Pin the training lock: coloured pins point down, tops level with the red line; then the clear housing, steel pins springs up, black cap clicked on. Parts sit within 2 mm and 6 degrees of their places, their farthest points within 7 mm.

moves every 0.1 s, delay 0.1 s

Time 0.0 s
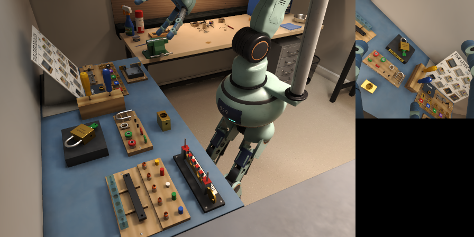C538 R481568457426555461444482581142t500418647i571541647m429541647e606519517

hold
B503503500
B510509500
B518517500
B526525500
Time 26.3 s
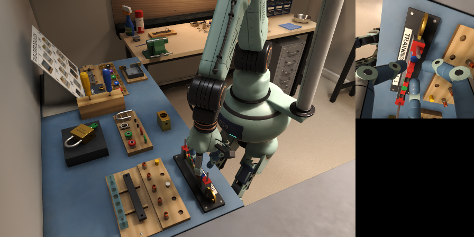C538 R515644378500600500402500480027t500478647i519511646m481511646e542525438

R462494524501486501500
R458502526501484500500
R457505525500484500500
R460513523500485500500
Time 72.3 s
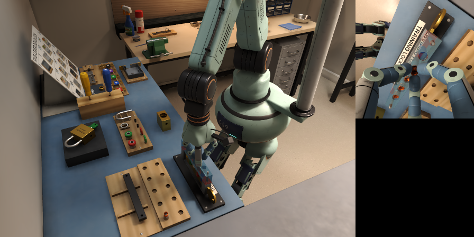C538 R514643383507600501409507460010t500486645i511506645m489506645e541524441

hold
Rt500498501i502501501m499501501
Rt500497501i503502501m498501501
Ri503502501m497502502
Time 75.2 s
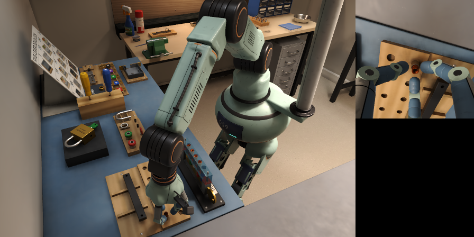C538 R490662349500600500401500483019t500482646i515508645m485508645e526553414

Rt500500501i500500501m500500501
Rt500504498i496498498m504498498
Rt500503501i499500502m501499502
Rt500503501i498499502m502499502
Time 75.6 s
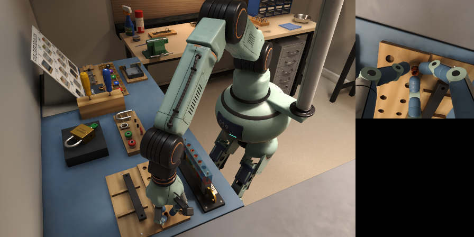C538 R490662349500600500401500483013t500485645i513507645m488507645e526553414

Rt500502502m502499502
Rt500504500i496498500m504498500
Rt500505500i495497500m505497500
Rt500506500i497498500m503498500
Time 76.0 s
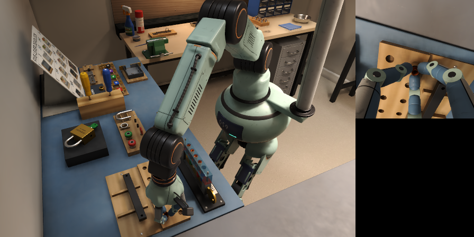C538 R490662349500600500401500483009t500488647i511507647m489506648e526553414

Rt500503498i496497497m505497497
Rt500506496i491495494m509495494
Rm510495494
R500499500m509495495
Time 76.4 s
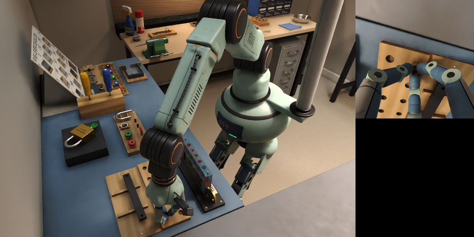C538 R490662349500600500401500483007t500489647i511506647m490505647e526553414

R500491500
R501480500
R503465503
R507455508
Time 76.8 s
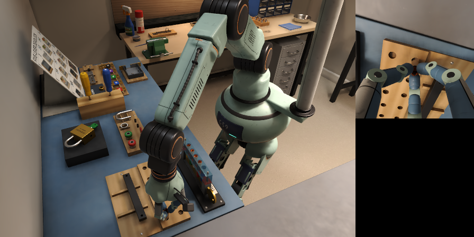C538 R491654350500600500401500483007t500489647i511506647m490505647e528549417

R516454516
R525461525
R533474532
R537486537
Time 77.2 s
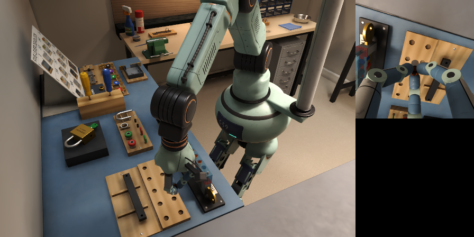C538 R500637360500600499401499483007t500489647i511506647m490505647e536534429

R538495538
R537499536
R529501529
R519501519
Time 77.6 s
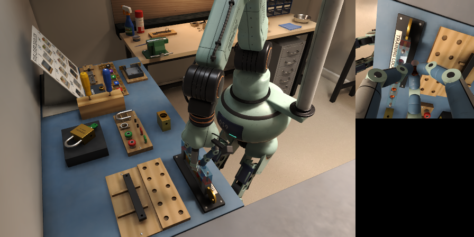C538 R515636375499600499401499483007t500489647i510506647m490505647e544523441

R509500509
hold
hold
hold
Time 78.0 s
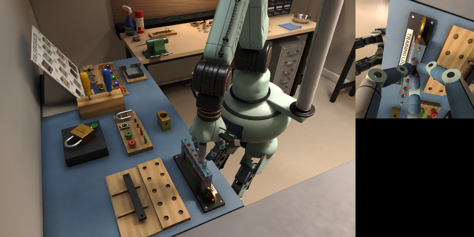C538 R517636377500600500401500483007t500489647i510506647m490505647e545522443

R500505500
R499510500
R499511500
R499510500
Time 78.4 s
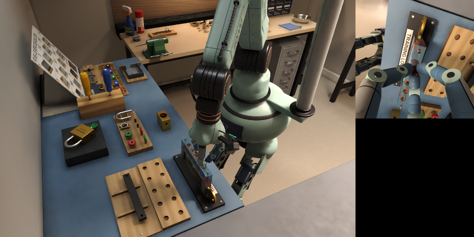C538 R517639377500600500401500483007t500489647i510506647m490505647e544523441

R500511500
R500511500t500505498i494497497m506496497
R500507500t500502499i498499499m502499499
Rt500499500i501501500m499501500
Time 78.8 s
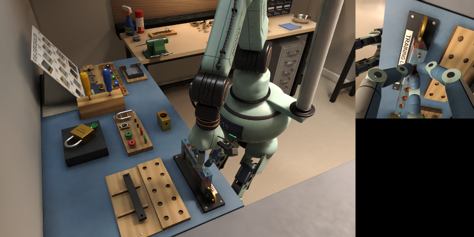C538 R517643377500600500401500483007t500488647i511506647m490505647e543525439

Rt500497500i503502500m497502500
Rt500495500i504502500m496502500
Rt500494500i505503500m494503500
Ri503502500m496503500
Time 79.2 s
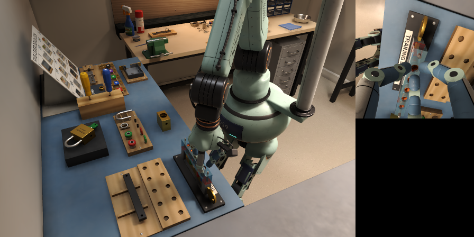C538 R517643377500600500401500483015t500484647i514508647m487507647e543525439

Rm498502500
hold
hold
R497494500
R492488499500499500500
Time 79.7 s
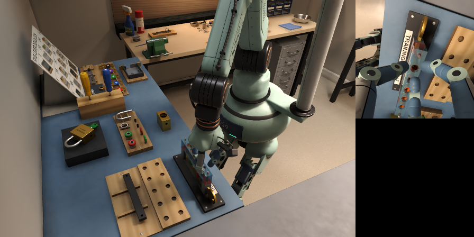C538 R517642377500600500401500483021t500481647i516509647m484510647e543524439

R476491495500497500500
R459497491500494500500t500495500i504502500m495502500
R450500489500493500500t500488500i510506500m490506500
R448500489500493500500
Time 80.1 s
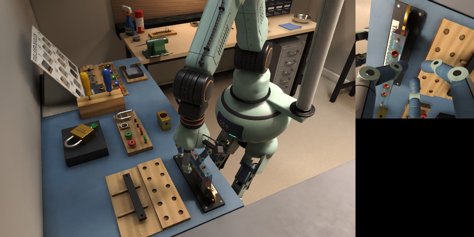C538 R505640375500600500403500477026t500478647i518510647m482510647e540526438

R448502490500492501500
R449505490500492501500
R451513489500493501500
R455522490500494501500
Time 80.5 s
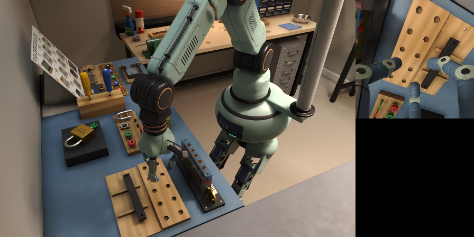C538 R482642370501600500406501466044t500469647i526515647m474515647e529535432

R459530491500494501500
R465533493500495501500
R475526495499496501500
R483518496
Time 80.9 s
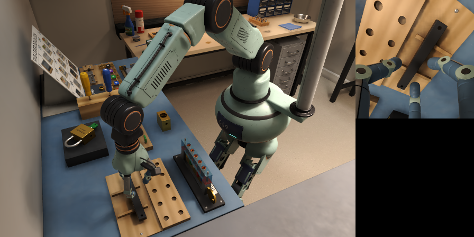C538 R466654366501600501409501459045t500469647i526515647m474515647e518549424

R492509498
R498503499500499500500
hold
hold
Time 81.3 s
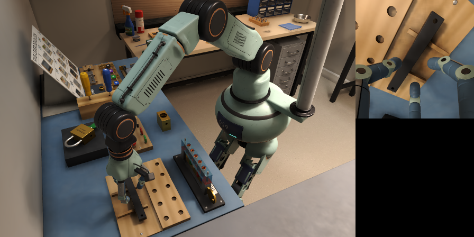C538 R463657365500600500410500457045t500469647i526515647m474515647e514554423

R501507500
R502514501
R502518501
R501516500
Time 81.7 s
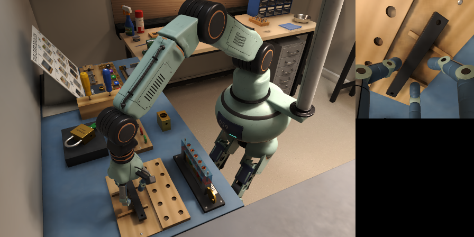C538 R463662366500600500410500457045t500469647i526515647m474515647e513556422

R501511500
hold
hold
Rt500507500i494496500m505497500
Rt500512500i490494500
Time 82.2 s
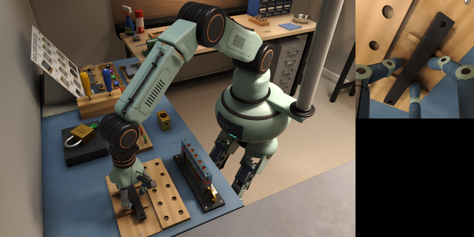C538 R463665366500600500410500457044t500469647i526515647m474515647e513557421

Rt500506500i495497500m505497500
Rt500506499i495497499m505496499
Rt500503499m502498499
Rt500507498i493495497m505496498
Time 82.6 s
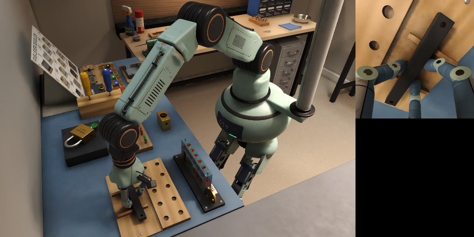C538 R463665366500600500410500457031t500477647i520512647m479512647e513557421

R500498500t500509497i491494496m508495497
R500490501m508495497
R501480501t500508497m506495497
R504465502i494493497m504495497
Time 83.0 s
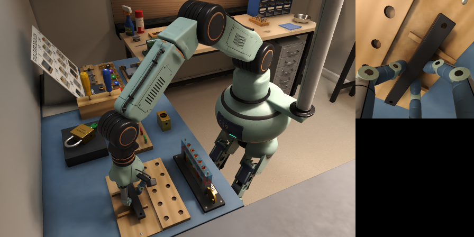C538 R463661366500600500410500457027t500478647i517512646m482512646e514555422

R509453504
R521454510
R533462515501501499500i496493497m503495498
R543476520
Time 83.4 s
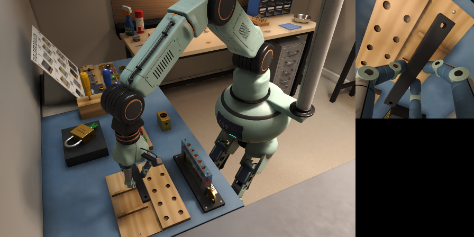C538 R472642370500600500410500457026t500478647i517512646m482512646e522541429

R549489523501501498500
R552497524501501498500i493495497m505496498
R552500524501501498500
R550500523501501498500
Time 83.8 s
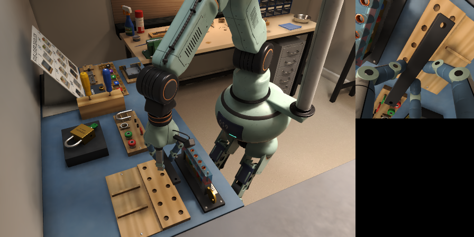C538 R493640380502600501409502458026t500478647i516512646m483512646e534528438

R548500522501501498500
R537500518
R524500512
R512500506i495493497
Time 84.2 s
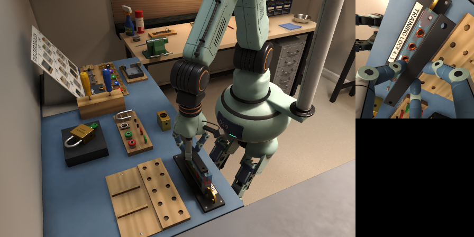C538 R508639387503600501409503459025t500478647i516512646m483512646e541523444

R504501502
R500500500500500499500
hold
hold
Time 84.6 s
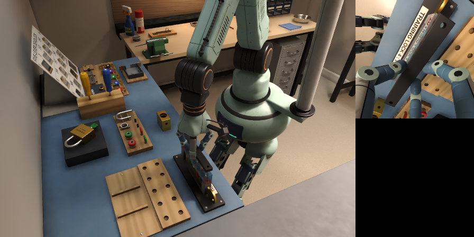C538 R510640388504600501409504459025t500478647i516512646m483512646e543522446

R500503499500500499500
R501505499
R501506499
R500506500
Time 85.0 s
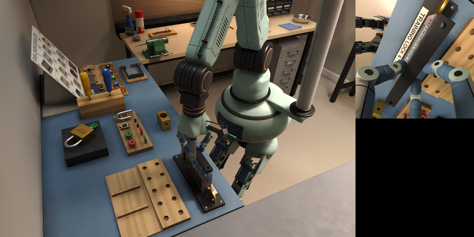C538 R511641388505600501409505459025t500478647i516512646m483512646e542523445

R500506500
R500506500
hold
hold
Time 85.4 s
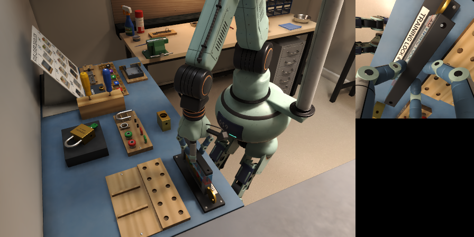C538 R511644388505600501409505459025t500478647i516512646m483512646e541523444

hold
Rt500504499i497497499m502498499
Rt500499500i499500500m500499500
Rt500498500i502501500m498501500
Rt500496500i504502500m496502500
Rt500492499i509504500m491504500
Ri509503500
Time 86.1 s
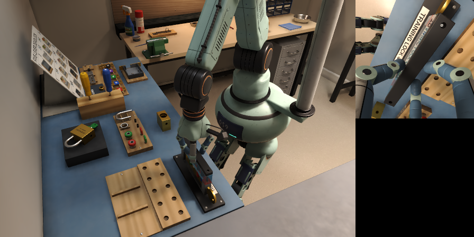C538 R511644388505600501409505459032t500474648i519513646m481513646e541523444

Rt500496499m495501500
Ri503500500m498500501
R499499500500500501500t500501500
R498496500499500504500
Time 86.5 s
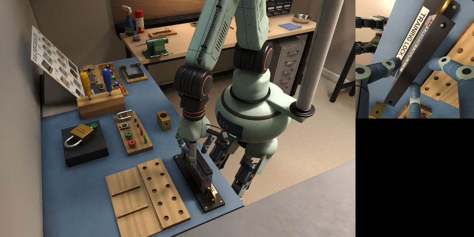C538 R511643388504600501409504459045t500469646i526515646m474515647e541523444

R498492500498500504500
R499489500
R501490501500500501500
R502492501
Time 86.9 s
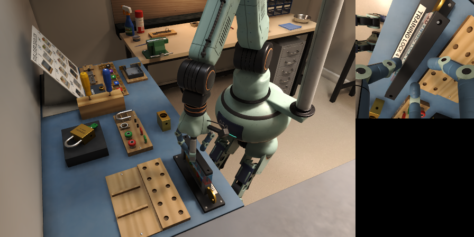C538 R510639388500600500409500459045t500470647i526515646m474515647e544521447

R507496503
R512499505
R513501505
R509503504
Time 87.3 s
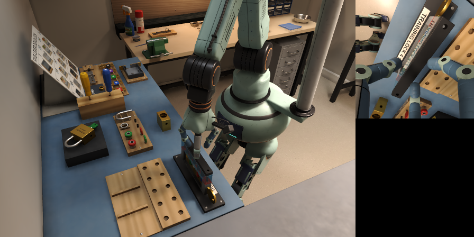C538 R514638390500600500409500459045t500470647i526515646m474515647e545520449

R504505502
R501506501
R500507500
R500507500
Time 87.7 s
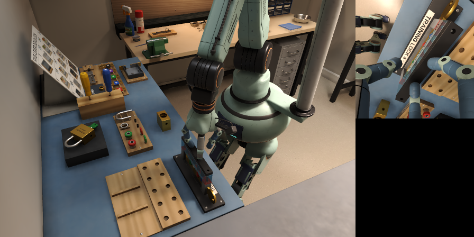C538 R515640391500600500409500459044t500470647i526515646m474515646e546520449

R501509500
R501511500m499501501
R501513500i500501501
R501514500
